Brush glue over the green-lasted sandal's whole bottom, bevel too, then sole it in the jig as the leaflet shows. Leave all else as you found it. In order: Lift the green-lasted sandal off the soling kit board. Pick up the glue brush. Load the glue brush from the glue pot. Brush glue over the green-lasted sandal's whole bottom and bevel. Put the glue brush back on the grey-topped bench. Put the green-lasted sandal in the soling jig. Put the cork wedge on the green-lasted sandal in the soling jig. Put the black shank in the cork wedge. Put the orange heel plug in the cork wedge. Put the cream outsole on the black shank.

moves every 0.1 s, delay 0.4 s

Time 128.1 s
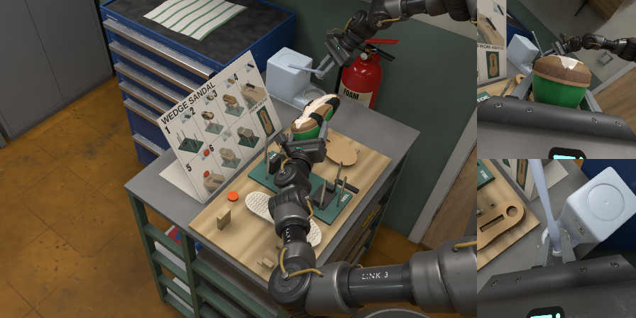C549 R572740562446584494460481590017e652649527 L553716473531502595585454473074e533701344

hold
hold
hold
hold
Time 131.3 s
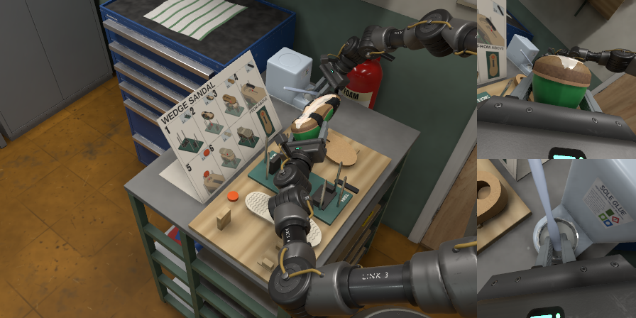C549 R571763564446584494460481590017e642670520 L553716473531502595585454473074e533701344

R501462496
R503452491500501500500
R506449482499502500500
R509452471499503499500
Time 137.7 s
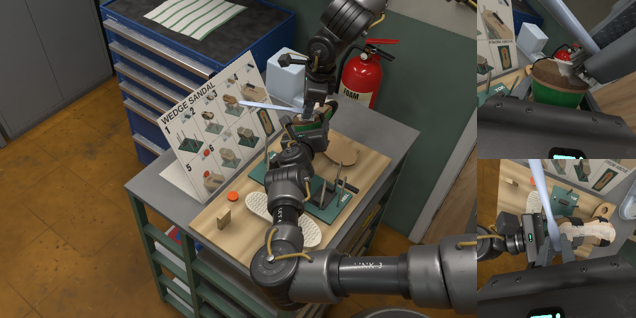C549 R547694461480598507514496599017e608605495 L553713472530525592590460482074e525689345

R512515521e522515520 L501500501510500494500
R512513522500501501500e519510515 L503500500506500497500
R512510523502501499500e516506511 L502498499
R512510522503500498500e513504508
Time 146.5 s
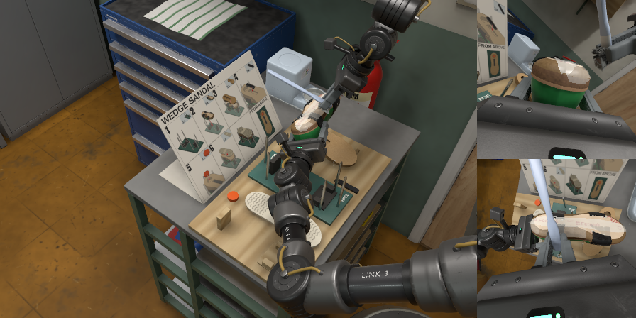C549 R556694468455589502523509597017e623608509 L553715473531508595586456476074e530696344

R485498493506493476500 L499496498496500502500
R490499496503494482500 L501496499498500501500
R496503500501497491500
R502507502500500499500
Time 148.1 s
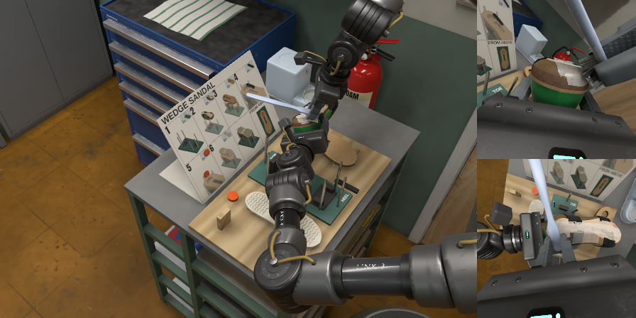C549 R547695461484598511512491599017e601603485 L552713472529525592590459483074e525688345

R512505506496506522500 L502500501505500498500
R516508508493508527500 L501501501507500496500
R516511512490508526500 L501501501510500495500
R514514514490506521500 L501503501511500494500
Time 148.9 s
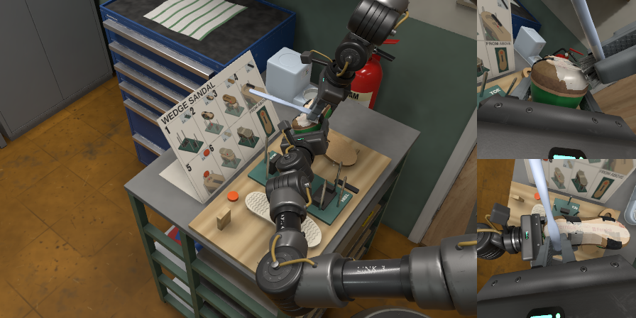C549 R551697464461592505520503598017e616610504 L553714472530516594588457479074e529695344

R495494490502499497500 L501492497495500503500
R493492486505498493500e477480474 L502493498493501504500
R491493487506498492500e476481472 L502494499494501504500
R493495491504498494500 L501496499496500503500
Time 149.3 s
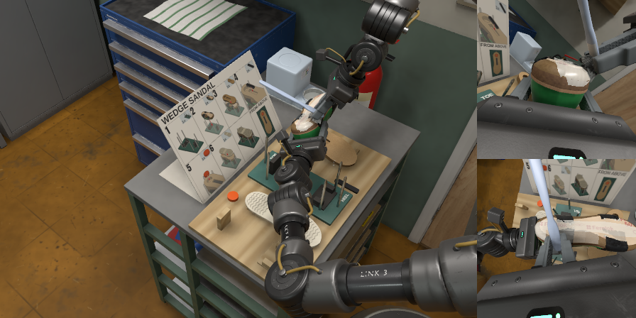C549 R553700467454589502522509597017e620614509 L552716473530508595586456476074e530697344

R497499497500499499500 L502498499499500501500
R503504503497501505500 L502500501503500499500
R508508510495502508500 L503501503507500497500
R510511515494503508500 L502501502509500495500
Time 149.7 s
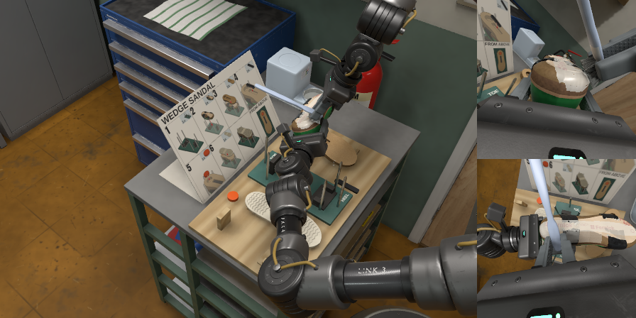C549 R550697463463593507520501598017e612607499 L552714472530518594588458480074e527692344

R508511514497502505500 L500500500509500495500
R505510509501501501500 L499498499507500496500
R501505501501500500500 L500496498503500499500
R498500495500500499500 L500494497499500501500
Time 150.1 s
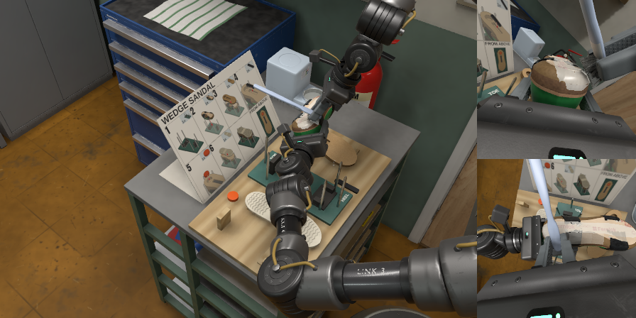C549 R551698464457590503521507597017e618611507 L553715473530514594588457478074e530696344

R495495490502499496500 L501492497496500503500
R493491486505498493500 L502492498493500504500
R491492486506497492500 L502494499493501504500
R493496490504498494500 L501496499496501503500
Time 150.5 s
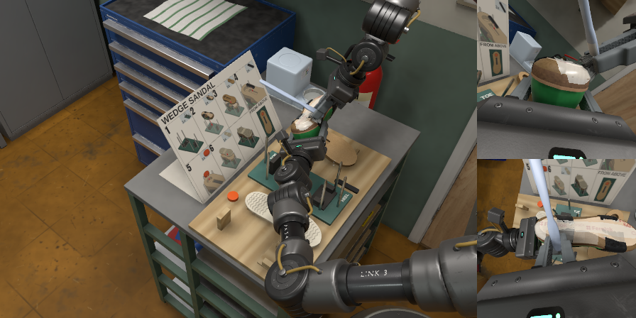C549 R553700467454589502522509597017e620613509 L552716473531508595586455476074e531697344

R498501499500500500500 L501499500501500500500
R504506507497501506500 L502500502505500498500
R510512516496502508500 L503503503509500496500
R513515521497503506500 L503502503512500494500
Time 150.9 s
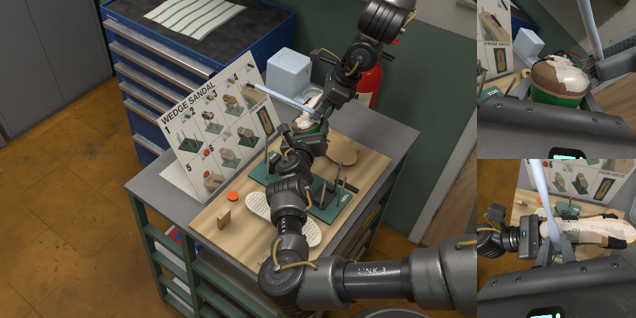C549 R551697463462592506520502598017e613608501 L552714472530518594588457480074e527693344

R513516523499502503500 L501500500511500495500
R511514524e519510517 L500497498508500497500
R511512525502500499500
R512510525504500498500
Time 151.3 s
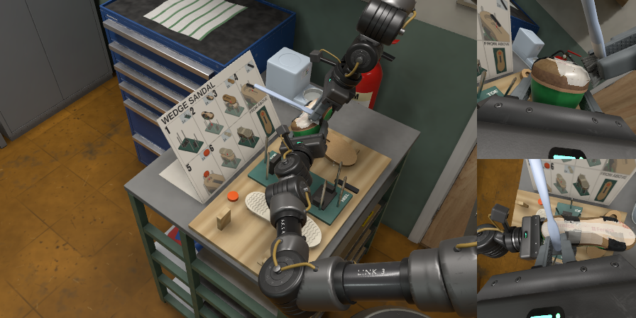C549 R552699466457590504521506598017e618612508 L553716473531511594587456477074e531698344

R515508524505500497500
R516507523506501496500
R513503519506501497500
R511498513505500498500
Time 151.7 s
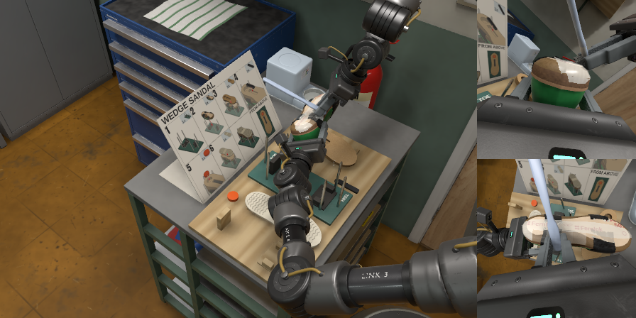C549 R556703475456589504522506597017e626616514 L553716473531503595585455474074e533700344

R509494507
R508491503 L500500499
R510485502
R513481504499500500500
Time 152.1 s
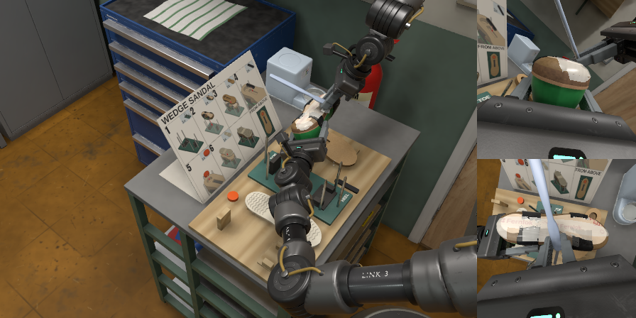C549 R562705484459591511522498597017e630615516 L553716473531503595585455474074e533700344

R515481505498500500500e522487505
R515483506498500501500
R510489504
hold
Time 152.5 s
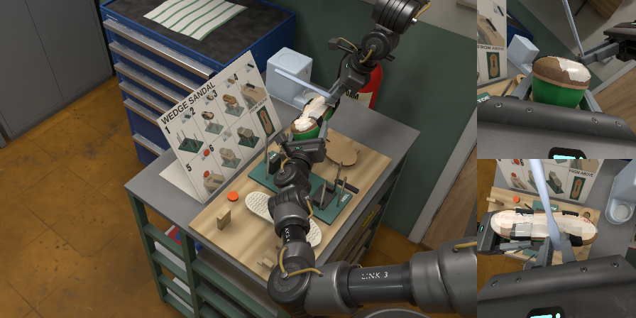C549 R566700486460591512522497597017e635611517 L553716473531502595585455473074e533700344

L500499499501500499500
hold
L500498499
hold
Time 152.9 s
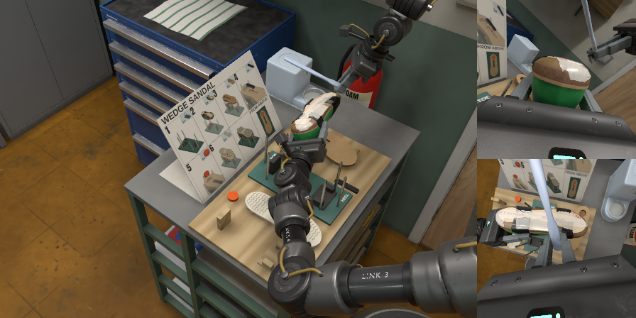C549 R571694488459591510522499598017e642609519 L553716473531502595585455473074e533700344

hold
L501498500
L501498500
hold
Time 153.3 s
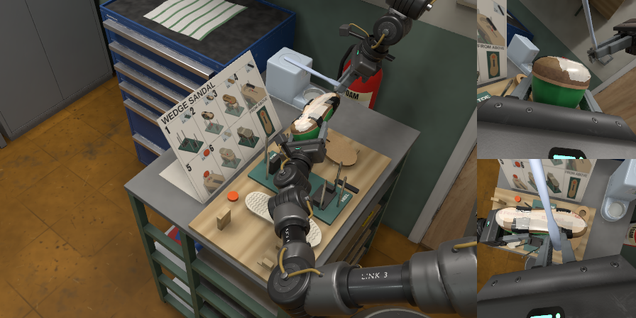C549 R571695488459591510522499598017e641609519 L553716473531502595585454473074e533700344

hold
hold
hold
hold
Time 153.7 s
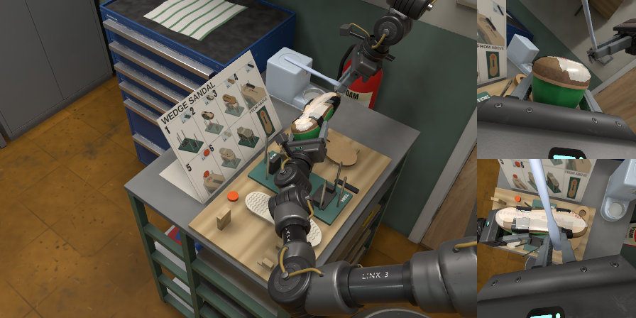C549 R571695488459591510522499598017e641609519 L553716473531502595585454473074e533700344

hold
hold
hold
hold
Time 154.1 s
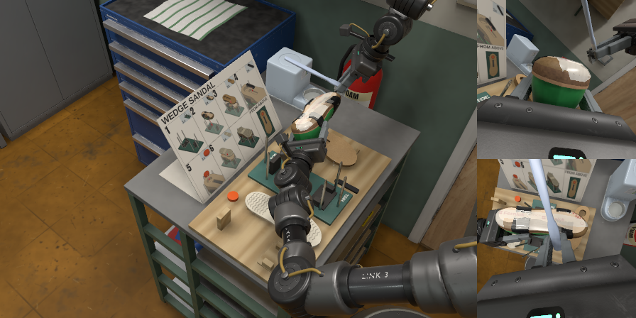C549 R571695488459591510522499598017e641609519 L553716473531502595585455473074e533700344

hold
hold
hold
L500499499
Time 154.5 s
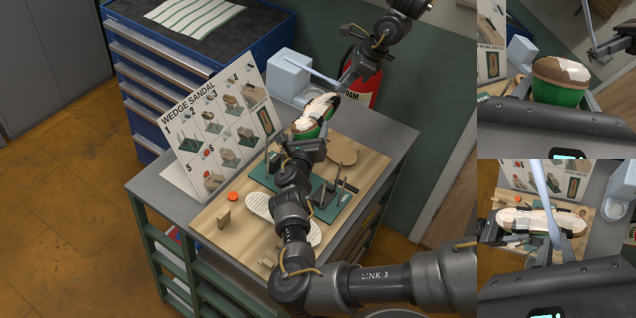C549 R571695488459591510522499598017e641609519 L553716473531502595585454473074e533700344

hold
hold
hold
R495500494500500499500
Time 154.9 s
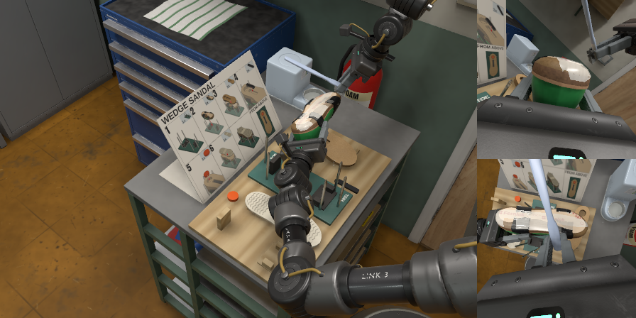C549 R571695488459591510522499598017e641609519 L553716473531502595585454473074e533700344

R489501488498499498500
R482502480494499499500
R477502474490499501500
R477501472488499502500
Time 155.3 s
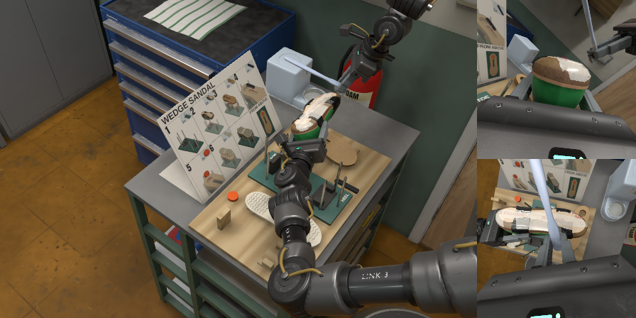C549 R571695488459591510522499598017e640608518 L553716473531502595585455473074e533700344

R479499471487499502500e490508498 L500498500
R482497471488498501500 L500497500499500501500
R484495472489497499500 L500496498496500502500
R484494474490496497500 L500494497493500504500
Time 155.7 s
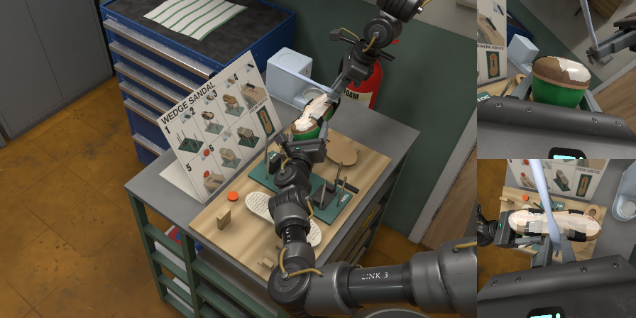C549 R563696479460592500521509597017e633611516 L553716473531502595585454473074e533700344

R484494478490495495500 L499493497491500505500
R488495485494495494500 L500494499493500505500
R493497491497497495500 L500496499496500503500
R497501496 L501497499499500501500
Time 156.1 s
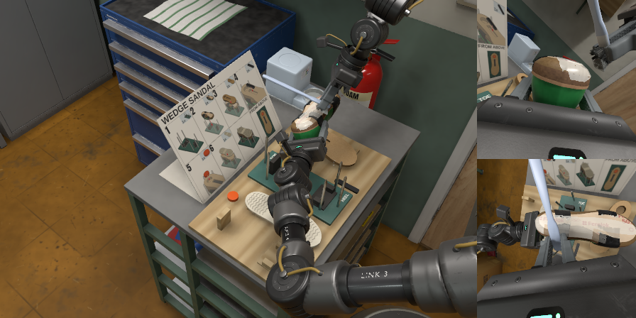C549 R555695467461591483518525595017e628614514 L553715473531508595586455476074e530697344

R499506499
R502512504500502503500 L501500500504500498500
R505515509499503506500 L501502501508500496500
R507514512499503505500 L501501502509500495500
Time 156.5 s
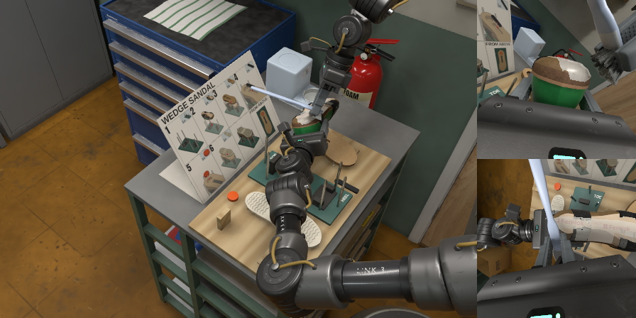C549 R550693461469591474515532594017e623614511 L552714472530519593589458480074e527692344

R507511511 L501499501508500496500
R503505502 L500495500503500499500
R497497492501499498500e491493493 L500492498497500502500
R493492486502497496500e483486486 L500491497494500503500
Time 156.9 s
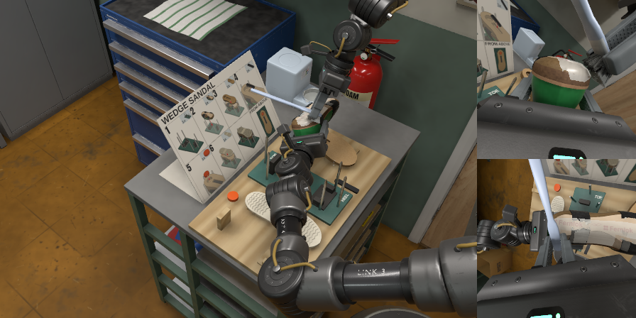C549 R551697463463589474515534593017e627619515 L553715472531513594587457478074e530697344

R493492486502497495500 L501494498494500503500
R498499495500499499500 L502498500499500501500
R504506506498502504500 L502501502505500498500
R508510513498503505500 L502503502508500496500
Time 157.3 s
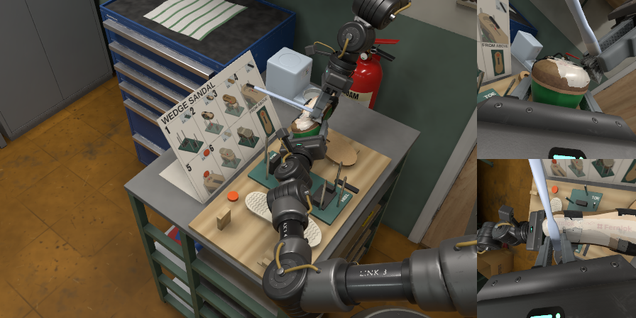C549 R551698464465590474516533593017e624616513 L552714472530513594588457478074e528695344

R509510513499502503500 L502500502508500496500
R503504503 L500497499502500499500
R496496492502499498500 L499494497497500502500
R492492486503497496500 L499492497494500503500
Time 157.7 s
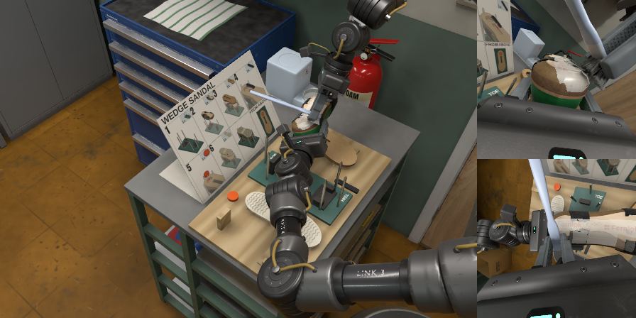C549 R551698463465590474516533593017e626618514 L553715472530513594587457478074e530696344

R492492486502496495500 L500494498494500503500
R498499495500499499500 L502498500499500501500
R504506506498502504500 L502502502505500498500
R510510515499503505500 L503503503509500495500
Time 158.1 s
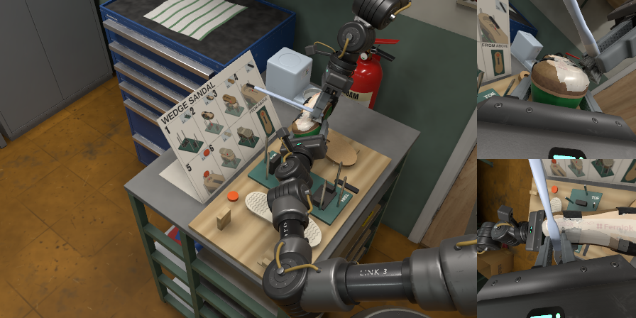C549 R551698464465590475516532593017e624616513 L552714472530513594587457478074e528695344

R512508516500503503500 L502502502510500495500
R510503511501502501500 L501500500507500496500
R506495505502501500500 L499500498504500498500
R507492507505501501500 L499499498503500498500
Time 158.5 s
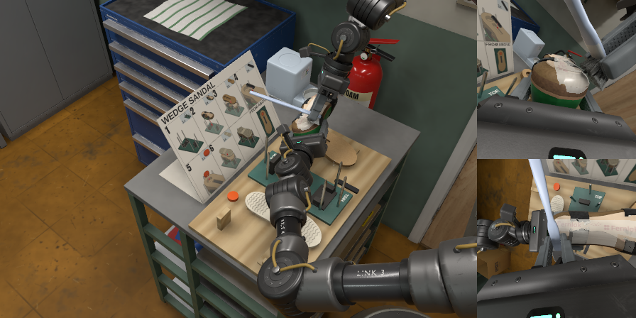C549 R551698463465590475515532593017e626618514 L553715472531513594587457477074e530697344

R511494514508503502500 L500501499503500498500
R518496524511504503500e514485502
R524497531514504502500e516485503
R527497532516503501500e515486502
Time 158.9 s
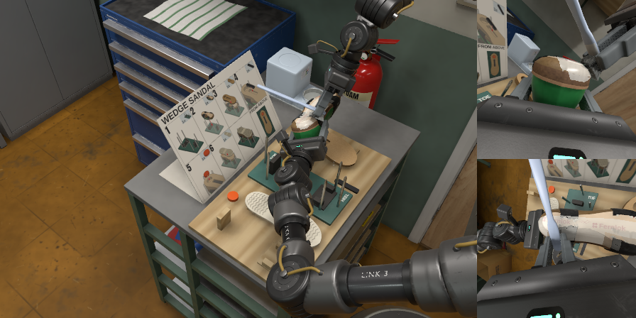C549 R554698468463590478517530594017e630617516 L553715473531503595585455474073e533700344

R528497529516503499500
R524496523511502500500
R519496517506502502500 L500498499
R512498509
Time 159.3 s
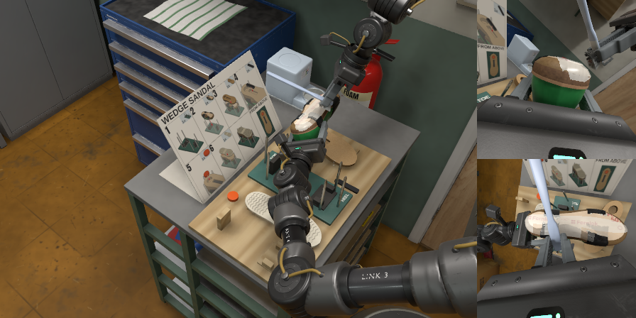C549 R562697479459591495521514597017e637612518 L553716473531502595585454473073e533701344

R505499503
hold
hold
hold
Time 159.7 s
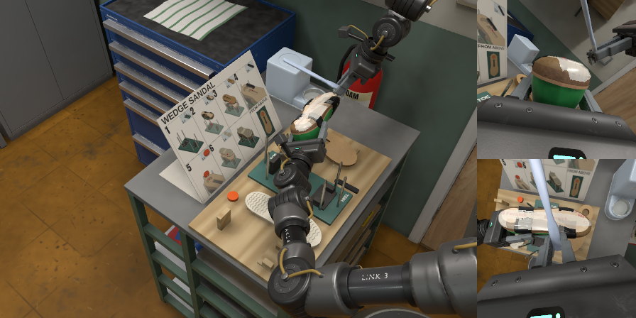C549 R571695488457590509524502597017e643610520 L553716473531502595585454473073e533701344

hold
hold
hold
hold
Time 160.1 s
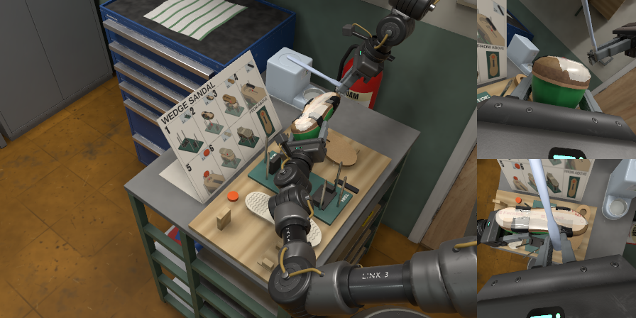C549 R572695488458590509524502597017e643610520 L553716473531502595585454473073e533701344

R506498506501497501500 L500498499500500500500
R514496514502493501500
R524495525503489502500 L502498499498500500500
R529497534504486503500 L503499500497499499500
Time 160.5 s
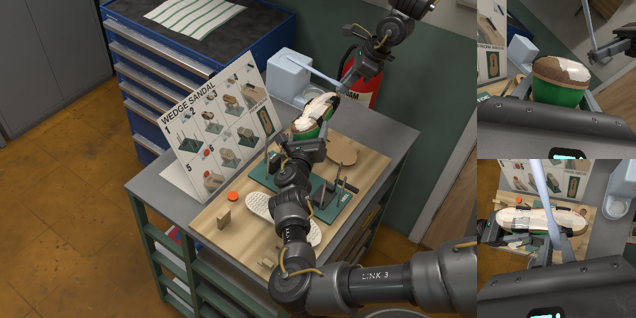C549 R572695488458590509524502597017e643610520 L553716473531502595585454473073e533701344

R528502542505484503500e562521513
R523509546505484503500e557524508
R514517547505485503500
R506523547505486502500
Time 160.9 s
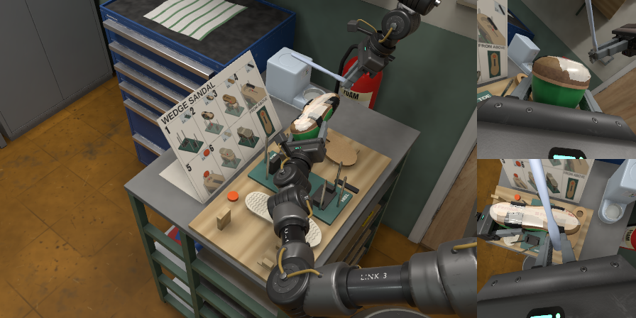C549 R578694496455589507513499599017e661615526 L553716473531505595585454475073e532699344

R499527545505488502500 L499498499
R495530543504490502500
R491534542503491502500
R488535540503492502500
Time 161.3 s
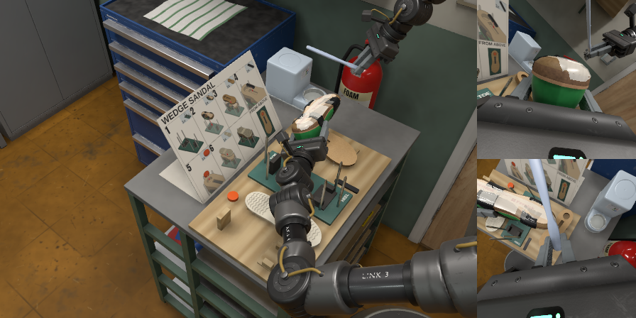C549 R587699515450587502490492599017e680625528 L553716473530506595585453476073e532700344

R485536538503493502500e474512502
R484536537503494502500e469515501
R483535536503494502500 Le497495501
R484536536503494501500
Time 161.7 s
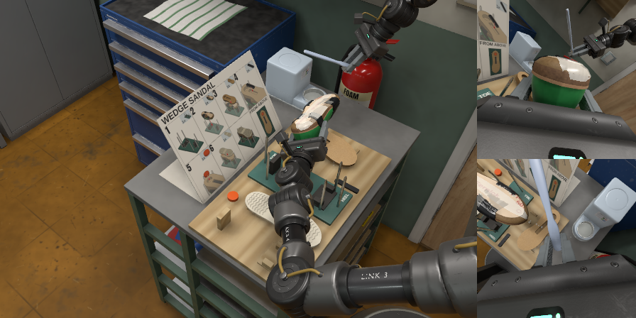C549 R584713534448585498476487596017e677633530 L553716473530506595585453476073e532700344

R485536534502494501500
R486537529502495501500
R489538522502497501500
R492540514501498501500
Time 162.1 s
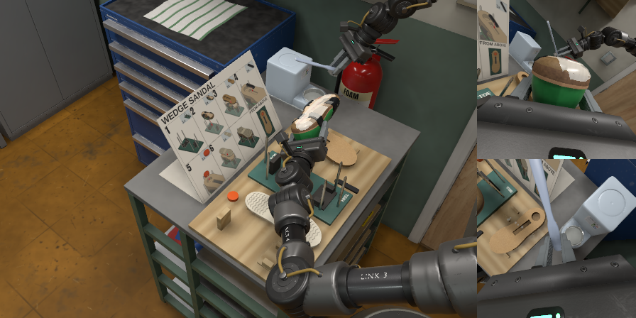C549 R577728550446584496467483593017e663640529 L553716473530506595585453476073e531698344

R496539507
R498536503
R498534500
R498531499
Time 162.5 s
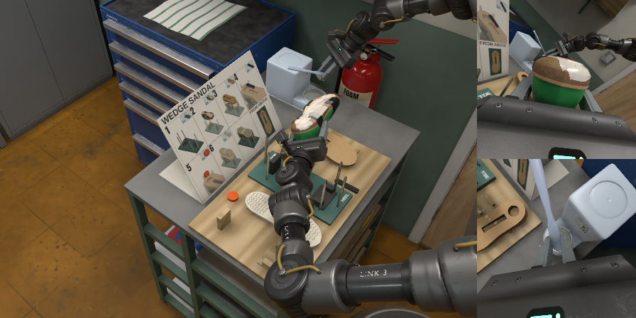C549 R572744562446584494461481590017e649654526 L553716473530506595585453476073e531698344

R499524498
R500517499
R500509499
R500502499501500500500
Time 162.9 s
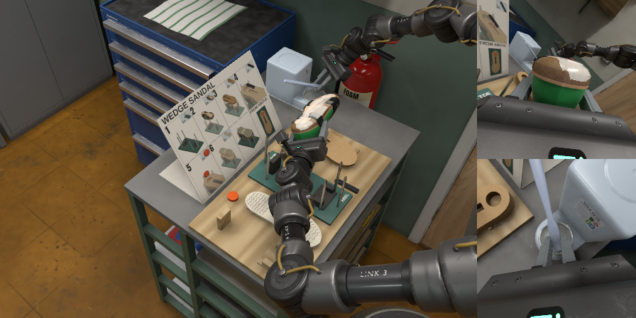C549 R572759564446584494460481590017e642668521 L553716473530506595585453476073e531698344

hold
hold
R500497499 L501498499500500500500
R500494500 L500497499499500501500
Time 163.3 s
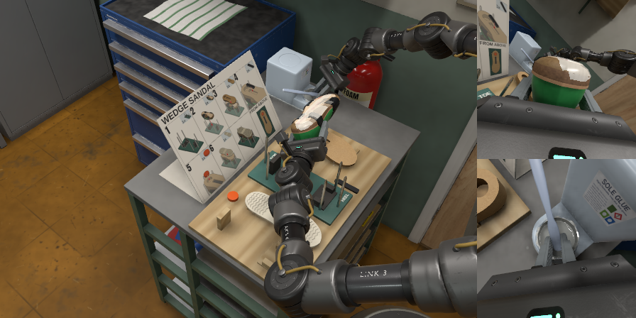C549 R571766564446584494461481590017e640673518 L553716473530506595585453476073e531698344

R501492500 L500497499498500501500
R501490499 L500497499498500501500
R500492499 L501497499498500502500
R500494499 L500496499498500502500
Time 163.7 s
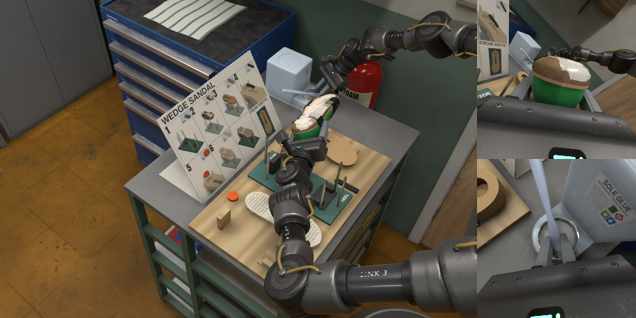C549 R571765564446584495460480590017e641672519 L553716473530507595585453476073e531697344

R500495500 L500496499497500502500
R500495500 L499496499497500502500
R500496500 L500496499497500502500
R501495500 L500497498497500502500
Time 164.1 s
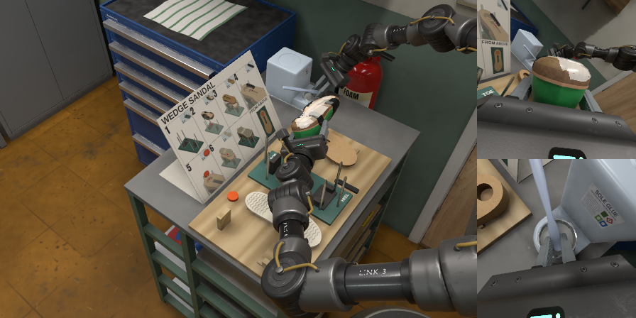C549 R571762564446584495460480590017e642669520 L553715473530511595586454478073e529696344

R501492499 L500496498498500501500
R500487499 L500496499499500501500
R500474498 L501497499499501501500
R502460495 L500497499499501501500
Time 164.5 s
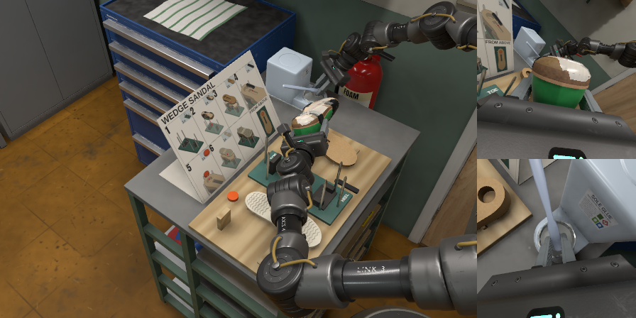C549 R571760564446584495460480590017e643667521 L553714472529519594588456481073e527692345

R504450488499501500500 L500497499
R507449479498502499500
R510453470498504498500
R511457463498506498500
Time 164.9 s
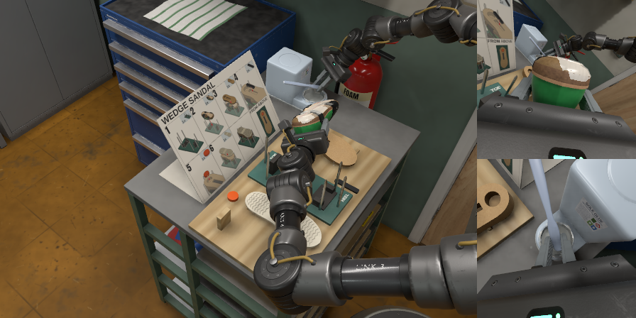C549 R571752564446584495461480590017e648657525 L553714472529523593589457482073e525689345

R512460459497507498500
R513462458497507498500
R513463458497507498500
R513462458497507498500
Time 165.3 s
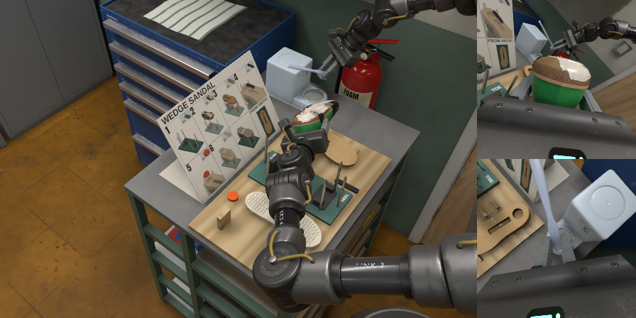C549 R575732554447584496465482592017e662640529 L553714472529523593589457483073e525689345

R512463457497507497500e516480498
R510464456496508497500e507479497
R508465455496509497500e502479497
R505468453496511497500e494479497
